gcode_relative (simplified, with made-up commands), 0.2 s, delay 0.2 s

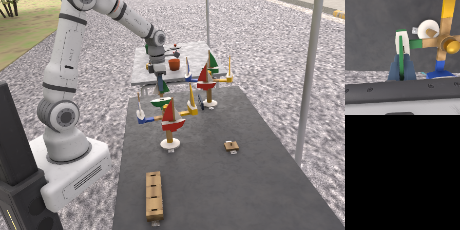R 521 -104 235, -3 -2 -100, -70 -72 3, 5. Base. Camera -477 -873 737, 72 52 -46, 55 -83 -9

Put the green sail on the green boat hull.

G91 G1 X-0.6 Y-0.2 Z-7.3 A-0.4 B-0.3 C0.1 S0.0
